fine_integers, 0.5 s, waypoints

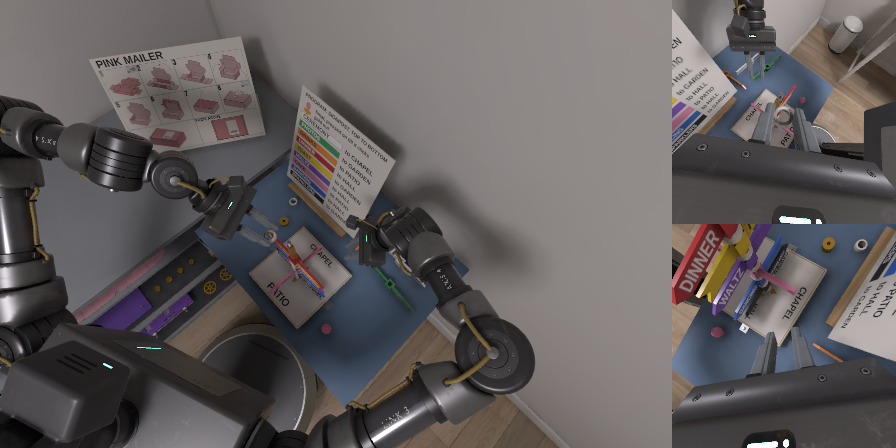R 517 -192 154, -18 47 -87, 93 36 0, 22. L 424 -34 337, 4 -71 -71, -100 -5 0, 26. Base. Camera 263 -248 961, 36 14 -92, 41 -91 2
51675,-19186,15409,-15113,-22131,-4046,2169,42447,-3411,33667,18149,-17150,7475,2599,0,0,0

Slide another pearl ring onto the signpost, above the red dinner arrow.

51669,-19184,15413,-15097,-22130,-4036,2169,43242,-7146,33013,18061,-17219,7436,150,3,0,-3
